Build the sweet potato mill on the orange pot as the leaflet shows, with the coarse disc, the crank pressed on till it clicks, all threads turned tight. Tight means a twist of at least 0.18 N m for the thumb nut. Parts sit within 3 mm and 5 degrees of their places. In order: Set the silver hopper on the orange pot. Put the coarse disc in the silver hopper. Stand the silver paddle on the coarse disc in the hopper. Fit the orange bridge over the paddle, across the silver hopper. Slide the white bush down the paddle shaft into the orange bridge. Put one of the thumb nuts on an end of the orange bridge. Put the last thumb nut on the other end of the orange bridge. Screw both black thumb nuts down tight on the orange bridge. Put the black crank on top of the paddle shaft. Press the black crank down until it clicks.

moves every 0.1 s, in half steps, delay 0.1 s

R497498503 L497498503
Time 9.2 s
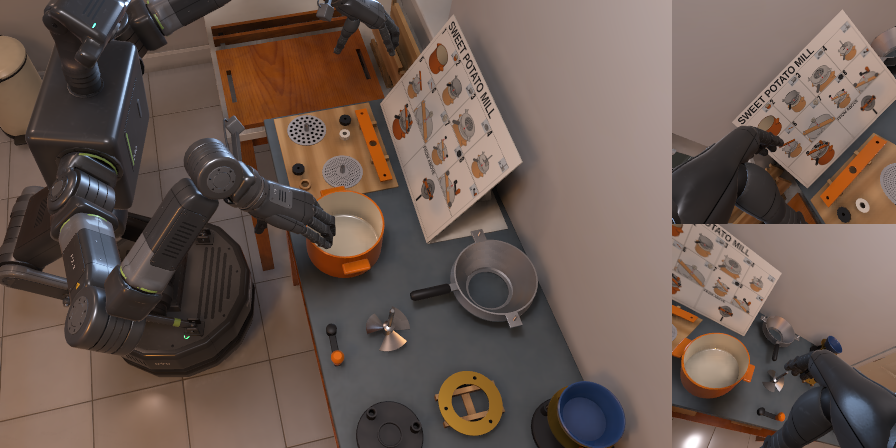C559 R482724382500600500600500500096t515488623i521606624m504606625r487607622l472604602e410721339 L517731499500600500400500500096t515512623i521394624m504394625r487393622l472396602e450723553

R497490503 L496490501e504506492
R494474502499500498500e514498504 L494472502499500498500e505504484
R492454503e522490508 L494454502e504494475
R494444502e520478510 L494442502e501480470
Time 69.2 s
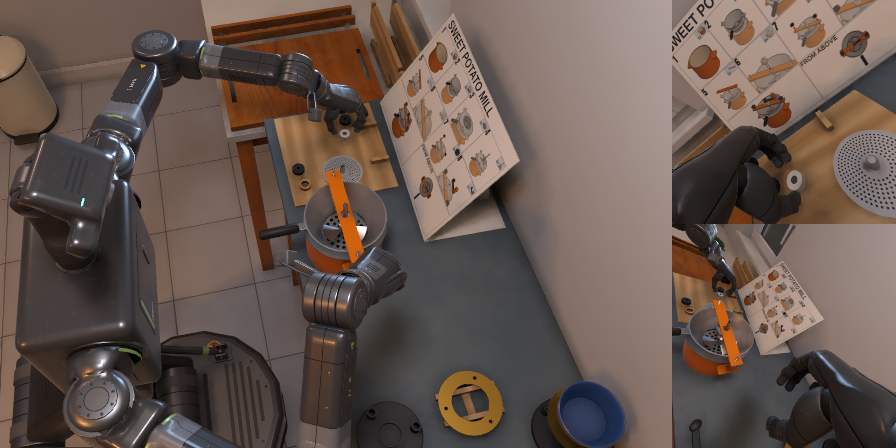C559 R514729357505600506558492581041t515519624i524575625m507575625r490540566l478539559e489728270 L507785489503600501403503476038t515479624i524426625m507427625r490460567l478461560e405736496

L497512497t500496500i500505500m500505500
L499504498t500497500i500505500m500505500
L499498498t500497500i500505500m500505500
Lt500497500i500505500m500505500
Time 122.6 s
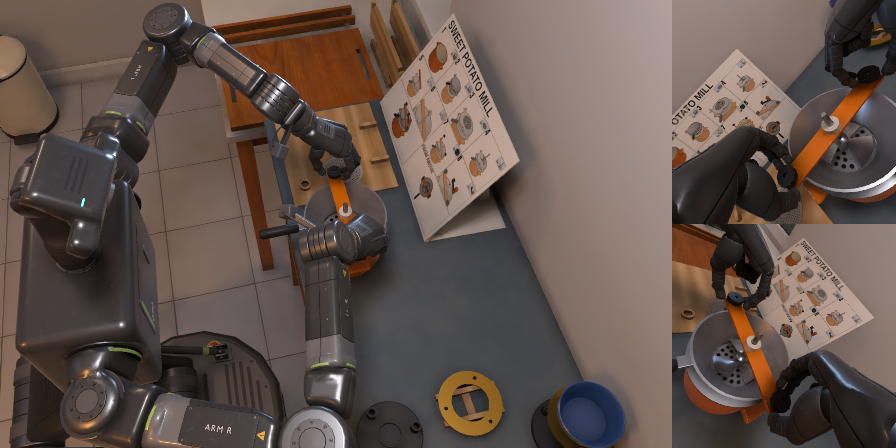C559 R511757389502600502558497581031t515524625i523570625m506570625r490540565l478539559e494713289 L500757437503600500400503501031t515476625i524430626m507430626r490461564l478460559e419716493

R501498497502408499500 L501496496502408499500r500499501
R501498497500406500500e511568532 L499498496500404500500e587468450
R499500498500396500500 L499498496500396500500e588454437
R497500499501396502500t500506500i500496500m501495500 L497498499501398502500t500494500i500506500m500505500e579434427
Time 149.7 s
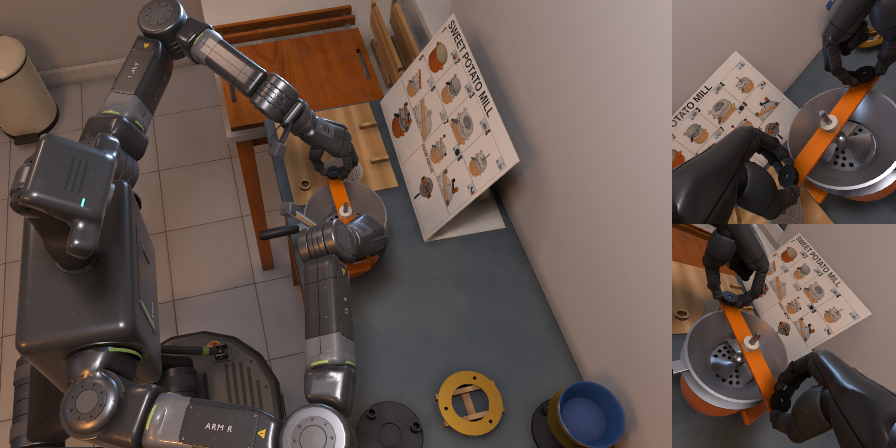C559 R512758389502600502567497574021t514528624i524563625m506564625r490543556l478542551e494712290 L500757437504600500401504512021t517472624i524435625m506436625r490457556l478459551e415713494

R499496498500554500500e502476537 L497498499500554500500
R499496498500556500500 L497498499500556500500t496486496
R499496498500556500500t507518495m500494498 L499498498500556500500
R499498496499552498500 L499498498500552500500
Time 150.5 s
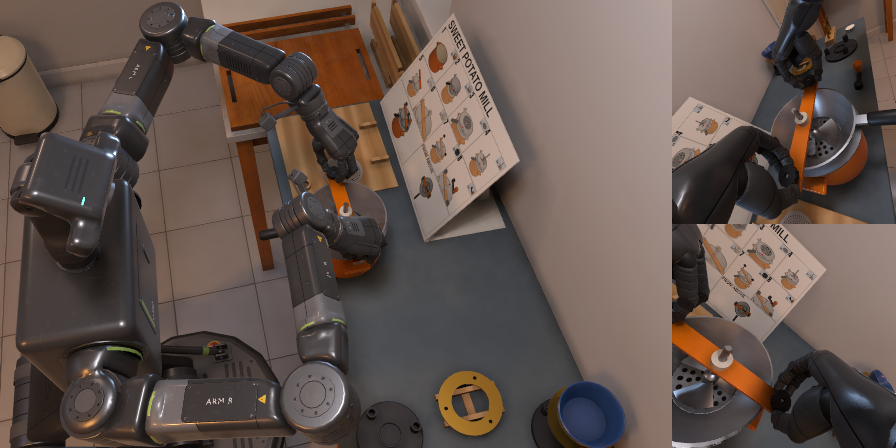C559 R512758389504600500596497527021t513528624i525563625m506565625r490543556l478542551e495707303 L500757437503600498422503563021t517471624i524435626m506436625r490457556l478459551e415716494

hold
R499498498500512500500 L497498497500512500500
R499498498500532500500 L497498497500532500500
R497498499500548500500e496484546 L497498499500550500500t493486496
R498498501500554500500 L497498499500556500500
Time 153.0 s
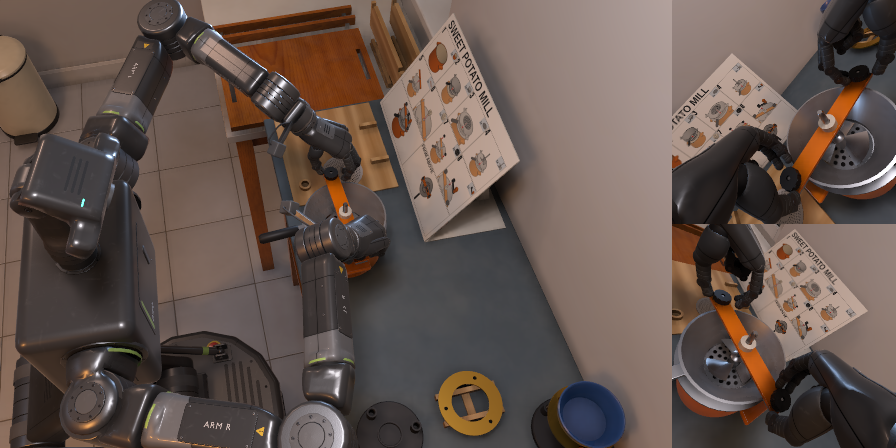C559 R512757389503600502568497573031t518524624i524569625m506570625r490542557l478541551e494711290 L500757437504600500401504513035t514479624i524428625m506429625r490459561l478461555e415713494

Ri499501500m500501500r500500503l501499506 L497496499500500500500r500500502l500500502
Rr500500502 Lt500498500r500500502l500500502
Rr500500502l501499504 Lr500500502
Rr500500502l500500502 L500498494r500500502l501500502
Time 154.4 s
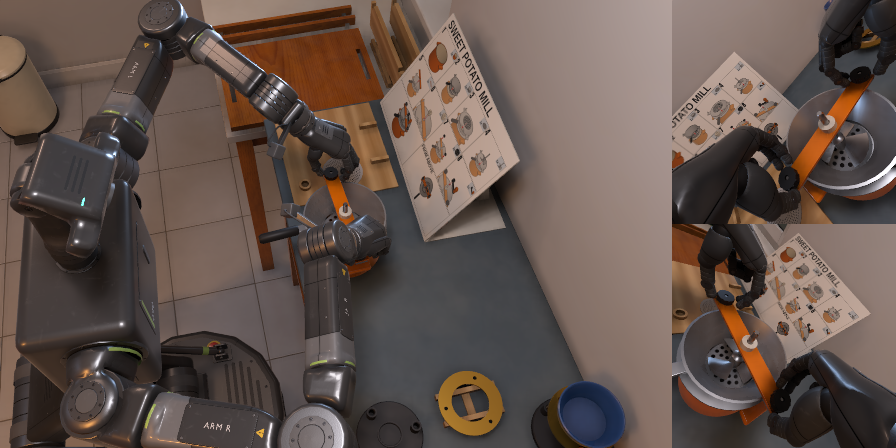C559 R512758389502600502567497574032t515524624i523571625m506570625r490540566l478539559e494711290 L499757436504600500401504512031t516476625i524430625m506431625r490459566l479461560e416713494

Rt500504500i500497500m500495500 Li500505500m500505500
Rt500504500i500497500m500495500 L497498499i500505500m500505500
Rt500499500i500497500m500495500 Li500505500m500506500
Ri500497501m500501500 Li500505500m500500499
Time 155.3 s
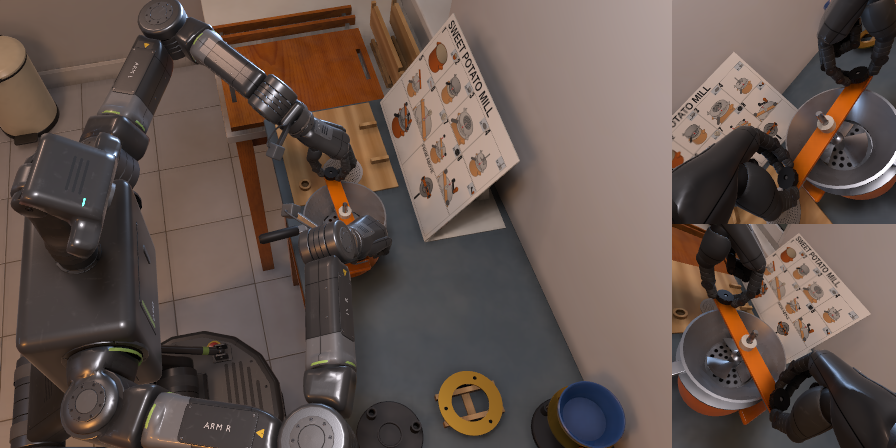C559 R513758389502600502567497574021t515529624i523566625m506564625r490540564l479539558e494710290 L499757436504600500401504512021t516473624i523438625m506437625r490459564l479461558e415713494

R497496499500540500500t503525491r500500497l501500498 L499496498500540500500r500500497e487504504
R496496499500552500500t504527490i498486496m500486494r500500497l500500498 L499496498500552500500t501476492i498513496m500512495r500500497l501499498
R496496499500556500500t506530488i497485495m499484493r500500497l500500498e500474544 L500496500500556500500t500472490i498515495m500513494r500500497l500500498
R497496499500558500500t509533486i497485495m499482492l500500498 L499496498500558500500t498469488i498517493m500515493l500500498
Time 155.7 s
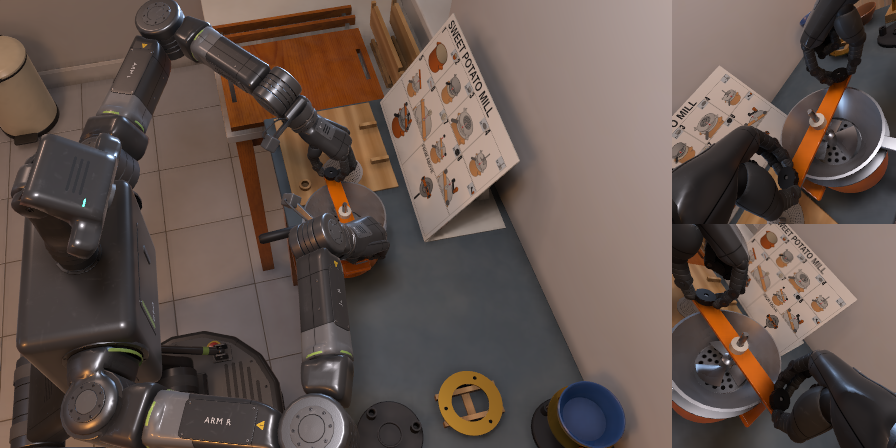C559 R512758389503600502579497562020t512530624i525565625m506564625r490540561l479539556e494708293 L499757436503600499404503529021t518473624i523437625m505438625r490459561l479460555e414714494

R497496497500556500500r500501497l500501498 L499496498499554498500t497469488i498519493r500499497l500500498
R499496496500538500500t513533486l500501498 L499496498499538498500t495470488l500499498
Lt493471488m501515493
Rt515534485r499501499l500501499 Lt491471488r499499499
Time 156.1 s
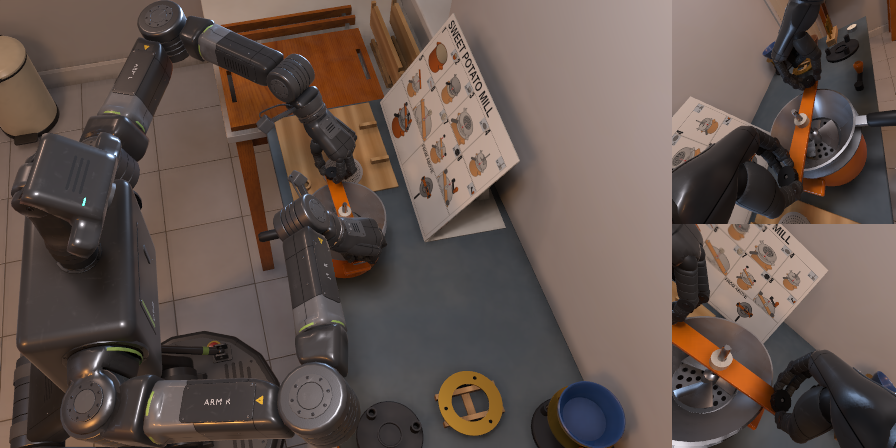C559 R512758389503600501596497529018t508530623i525563625m506564625r490541558l479540553e494705302 L499757436503600498421504561018t523470624i524437625m505438625r490459557l479460552e415716494

hold
Rt517534485r500501499l500501499 Lt489471488i497518493r499499499l500499500
R501496497499500498500t513526491i497490497m500486494r500501499 L497498497501500502500t494478492i498513495m500512495
R501496497500486500500t505509498i499497499m500495498r501500500 L495498497501486502500t497492498i499504499m500504499l501500500
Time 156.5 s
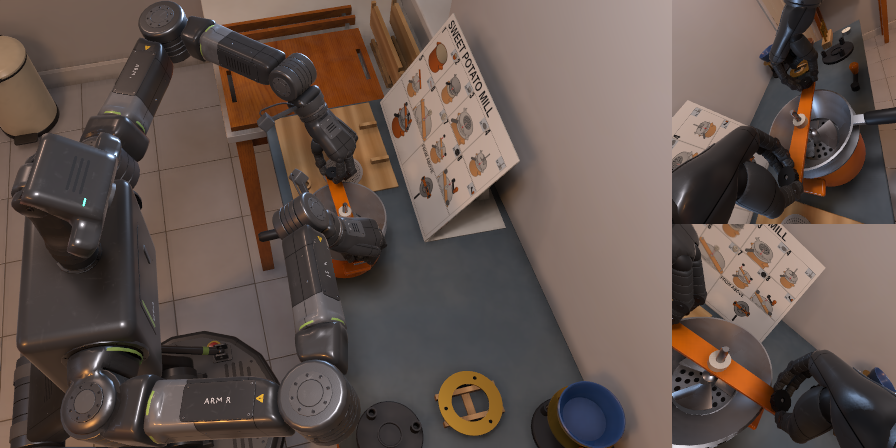C559 R512758389503600501596497526018t508530623i525563625m506564625r490542557l478541552e494705302 L500757436503600497423504564018t523471624i524438625m506438625r490458556l478459551e415716494

R501496496500470500500t499500500i500501500m500501500r500499501l500499501 L495498497500470500500t501500500i500499500m500499500r500501500l500501500
R501498496502454499500t499499500i500501500 L497498497502454499500t500501500i500498500e488486502
R499498496502444499500t499499500i500501500m500502500 L497498497502446499500t500501500i500498500m500499500
R499498496500438500500t500499500i500502500m500502500 L499496496502440499500t500502500i500498500m500499500
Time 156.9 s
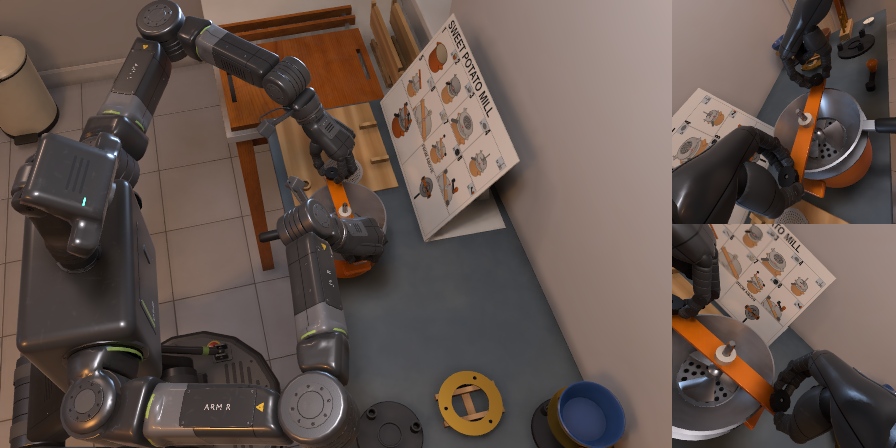C559 R512757389503600501591497542022t508528624i525565625m506566626r490541557l478541552e494706298 L499757436503600498413504550022t523473624i525436625m506436625r490458556l478459551e414715494

R497498499500442500500t501494500i500505500m500506500r500500501l501500501 L499498498500442500500t499505500i500494500m500495500r500500502l501500501
R497498499502462499500t504494500i499507500m500505500r500500503l501499504e497510473 L499498498500462500500t496505500i499495500m500493499r500501504
Rt505496500i499505500m500503500r500499503 L497498499500484500500t494503500i499496500m500495500r500499505l501501505
Rt505499500i499501500r500501505l500499502 Lr500501506l500501503
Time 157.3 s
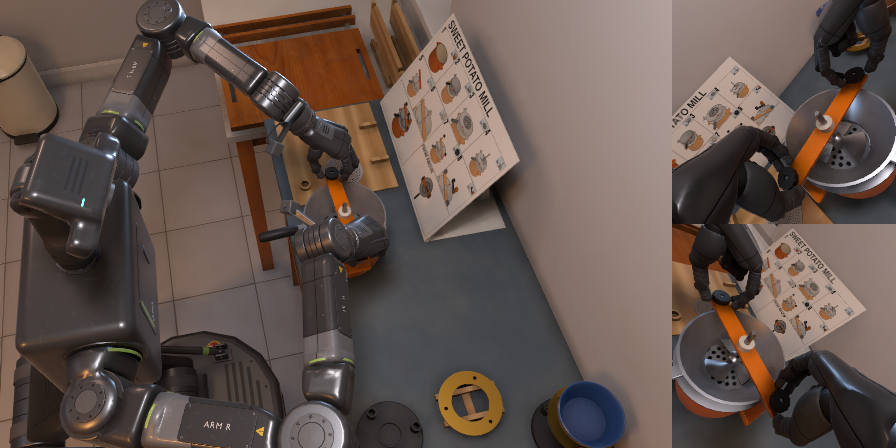C559 R512757389502600502569497572032t509523624i525570625m506571626r490541559l478540553e494710290 L499757436504600499401504516031t521477624i524431625m506431625r490459558l478459552e415712494

R497498499500500500500r500500505l500500502 Lt496500500
Rt502500500 Lr500501503l501502503
Lr500500502
Rr500500502l500500502 L499498498500498500500r500500502
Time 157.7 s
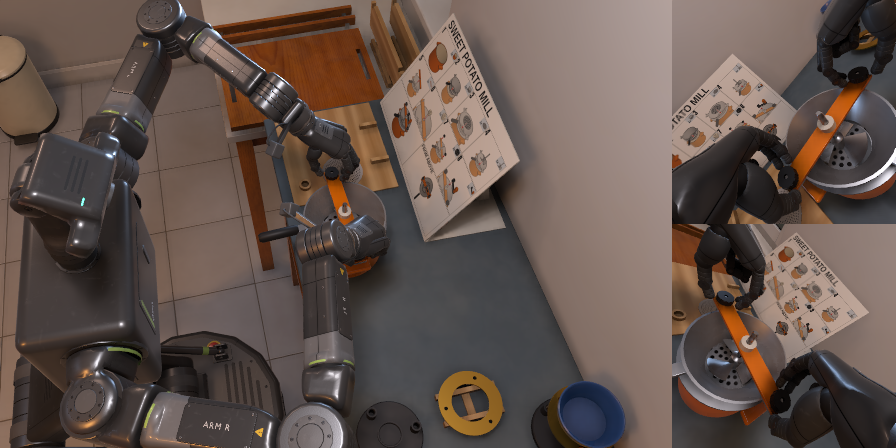C559 R512757389502600503568496573034t514522624i524571625m506571626r490541564l478540557e494710290 L499757436504600499401504515034t516478624i524429625m506429625r490460564l478461556e415712494

R499498498500498500500 L499498498501496502500l500500501
R499498498500496500500t501504500i500495500m500494499l501499502 L499498498501496502500t500495500i500505500m500505500l500499502
hold
Ri500495500m500495500 Li500505500m500505500
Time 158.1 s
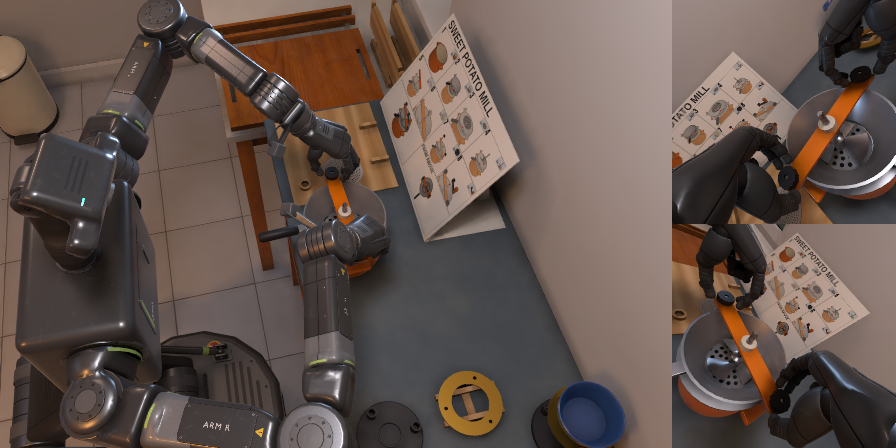C559 R512758389502600502568497574032t514523624i524570625m506570626r490541566l478539559e494710290 L499757436503600499401503513032t515477624i524430626m506430625r490460566l479462559e416712493

Rt500503500i500495500m500496500 Lt500501500i500506500m500505500
Rt500498500i500495500m500496500 Li500505500m500505500
Rt501500500i499499500m500499500 Lm500505500
Rt501514497i498495498m500495498r500500498l500501499 L497498497t500499500m500501500
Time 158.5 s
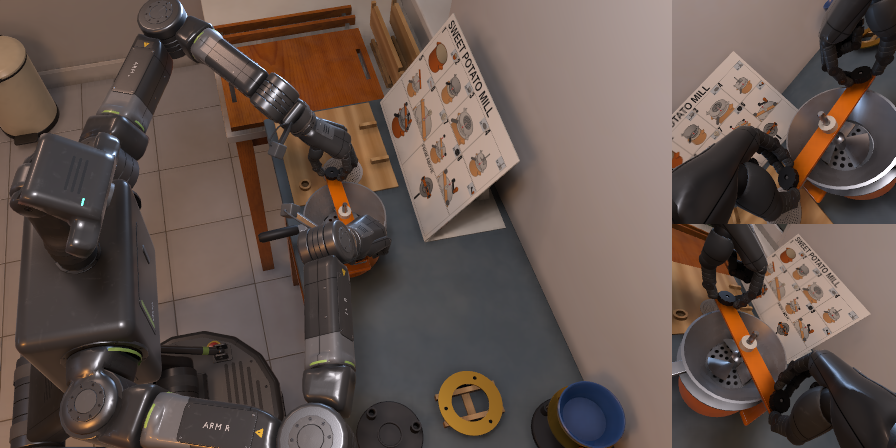C559 R512757389502600503567497574024t515525624i525565626m506565625r490541566l479539559e494710290 L499757436503600499401503513025t515476624i524436626m506436626r490460566l479461560e416712493

Rt502527492i498488496m499489495r500500497l500500498 Lt501485497i499508498m500506497r500500499l500500499
Rt504534487i498483494m499484493l501500497 Lt502473492i498514495m500512494r500500497l500500497
Rt504531487m499484492r500500497l501500497 Lt503470489i497516494m499514493l501500497
R497496499500512500500t505532487i497481493m500482492r500500497 L497496497500510500500t502476492i498513495m499511495r500500497
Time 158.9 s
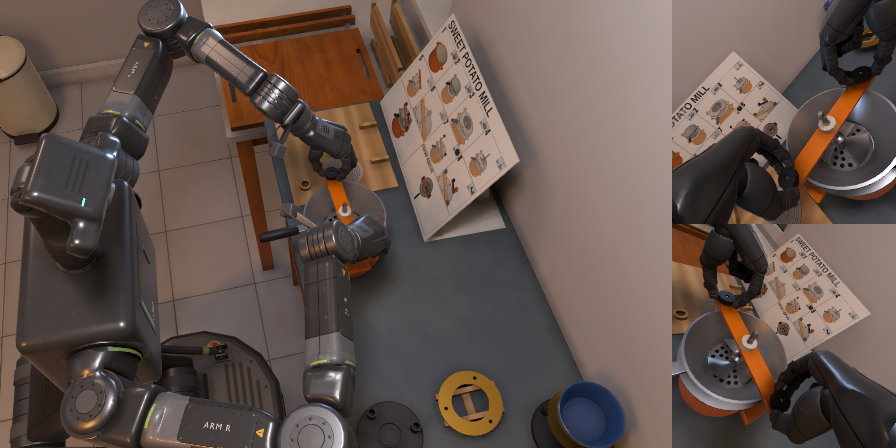C559 R512758389502600502567497574020t514528624i524564625m506564625r490541564l479539557e494710290 L499757436503600499401503513021t516474624i524438626m506438625r490460565l479461558e416712493

R497496499500532500500l500500498 L499496496500530500500r500500497l501499497
R497496499500548500500r500500497l500500498 L499496498499548498500t501478493
R496496499500554500500l500500498 L499496498499556498500t501476492i497514495m500512495r500500497l500500498
R496496499500554500500e501478546 L497496497499556498500t499472490i497516494m500512494r500499497l500500498e494504502
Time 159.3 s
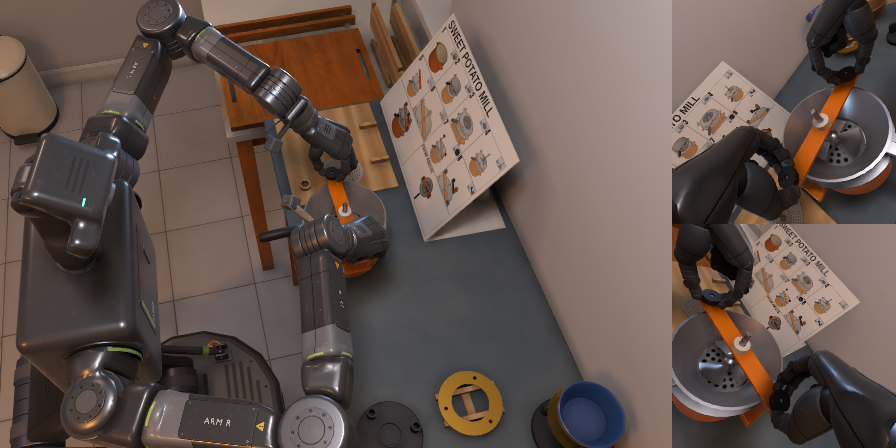C559 R512758389502600502579497561019t512528624i526562625m507563625r491540561l479539555e494708293 L499757436503600499404503530020t518473624i524438626m505439625r490460561l479460555e414713494

R497496497500556500500t511533487i495484494r499501497l500501498 L499496496500556500500t497469488i497519493m500513494l500500498
R497496497499544498500 L496496495500546500500t495468487i497520492r500499498l500499498
R499496496499524498500t514533486i496485494m498481491 Lt493469487m501513494r500499498
Lt492470487l500499499
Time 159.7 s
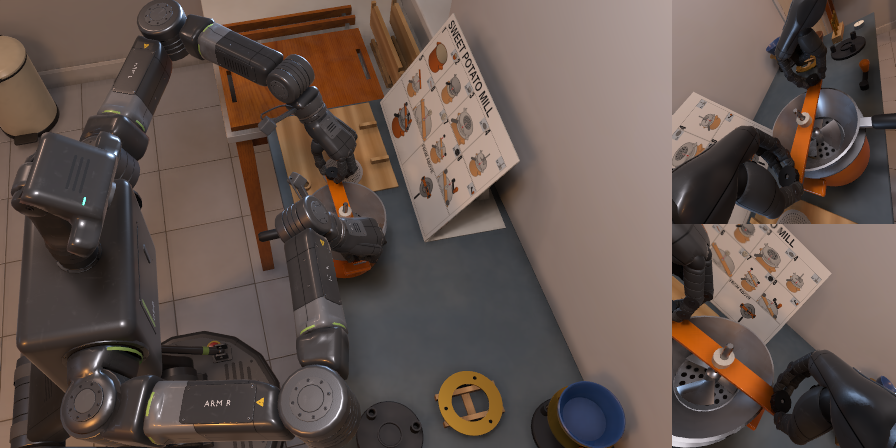C559 R512758389503600501595497530019t508529624i524561625m507564625r490541558l479540552e494705301 L500757436502600497421503561018t523471624i525438626m505439625r490459558l479460552e415714494

Rt516534486r500501499l500501499
R501496496500502500500 Lt491470487m500515492r500499499l500499499
R501498496500500500500t513526491i497489496m498486494 Lt495478492i498514495m500512495
R501498496500486500500t504509498i499496499m499495498 L497496499500486500500t497492498i499505498m500504498
R501498496500470500500t499500500i500501500m501500500r500499501l500499501 L497496499500470500500t500501500i500499500m499500500r500501501l500501501
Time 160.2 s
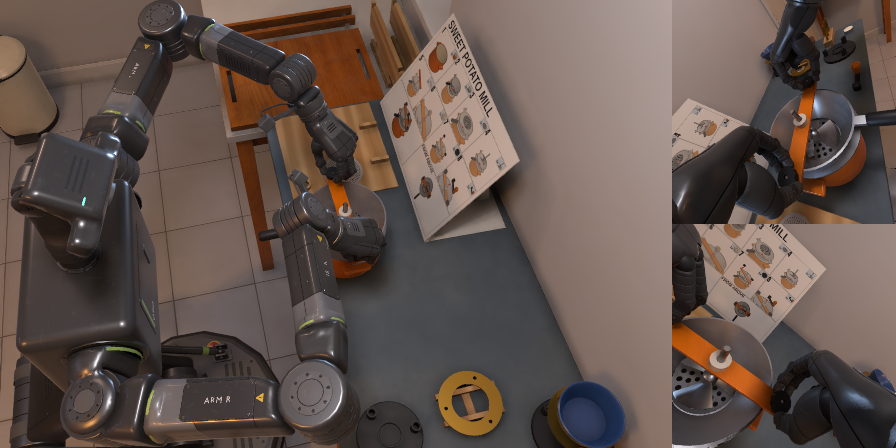C559 R512758389503600501596497527019t509528624i525561625m507564625r490542556l478541551e494705302 L500757436503600497423504563018t522471624i524438625m506438625r490458556l478458551e415715494

R501498496500454500500t499499500i500501500m501501500 L497496497503454501500t500501500i500499500m500499500
R499498496500444500500t499499500i500502500m501502500e499514452 L497498497503444501500t500501500i500499500m500499500
R499498496502438499500t499499500i500502500m500503500 L499498496502438499500t500502500i500498500m500499500
R497498497502442499500t501495500i500505500m500506500r500500501l501500501 L497498499500442500500t499505500i499493500m500494500r500500501l501500501
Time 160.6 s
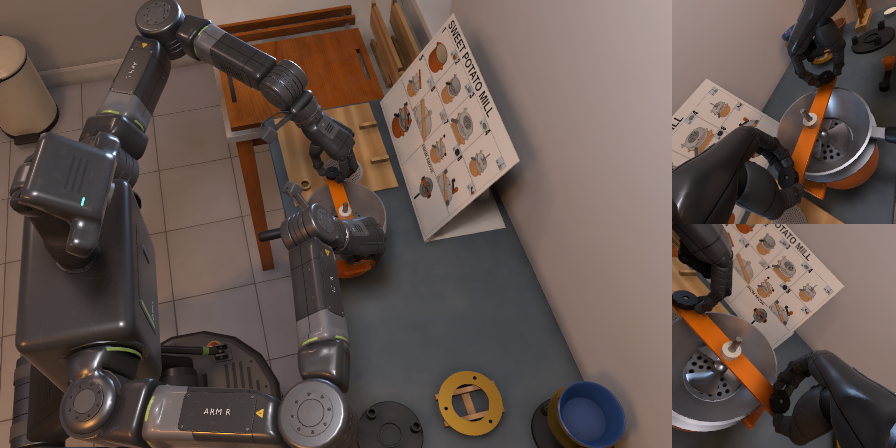C559 R512757389503600501585497552023t508526624i525564625m507565626r490541557l478540552e494707295 L499757436502600499408503540023t522474624i524436626m506435626r490459557l478459552e414713494

R497498499502462499500t504496500i499507500r500500503 L497498499500462500500t496506500m500493499r500500503
Rt505497500m499503500r500499503l501499505 L499496498500484500500t495503500i500496500r500501503l501501505
R499498498500496500500t505500500i499503500 L499496498t495500501m501498500r500501506
R499498498i499500500r500501504l500499503 Lt497499500l500501503
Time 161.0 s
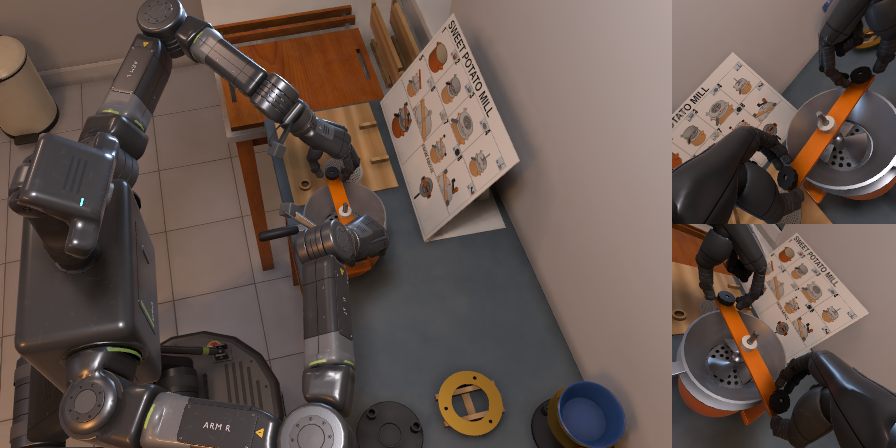C559 R512757389503600503568496573034t512522624i525571625m507571626r490540560l479540554e494710290 L499757436503600499401503513035t519479624i523429626m506429625r490459560l479460554e415712493

Rr500501504l500500502 Lt498499500r499499503l500500502
Rr500500504l500500502 Lr500500502l500500502
Rr500500502 Lr500500502
Rr500500502l500500502
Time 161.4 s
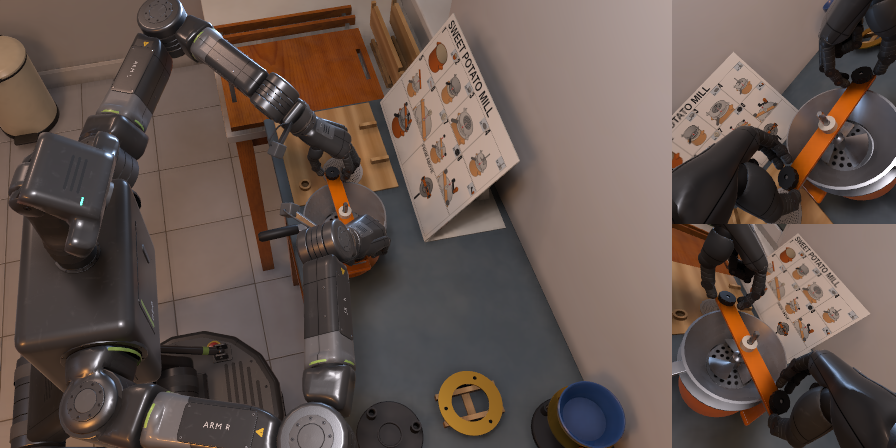C559 R512757389502600502568497574033t514522624i524571625m506571626r490540565l479539558e494710290 L499757436503600499401503513034t515478624i524429626m507429626r490460565l479461558e416711493

R497498497r500500501 L497500499l500500501
hold
hold
R497496499
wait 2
R499498496501500502500 L497496499
